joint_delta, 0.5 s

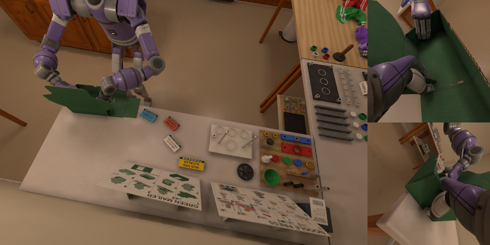R joints 50 39 -26 104 77 -62 -78, 512 -118 842, 49 17 -86, -10 99 13, 5, tips 15 37 122, 21 57 124, 4 57 124, -12 58 121. L joints 81 36 -59 96 67 -73 -22, 519 91 844, 2 20 -98, -34 92 18, 21, tips 15 -40 123, 21 -52 121, 7 -100 123, -12 -72 122. Torso joints 407. Base. Camera 987 593 1826, -42 -2 -91, -16 99 5

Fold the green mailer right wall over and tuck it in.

R504493495482500500493495t501504499i500499500m500499500r500500501 L502487486478498486492485t504484494i499511494m502495502r500500500 T499 B500500500
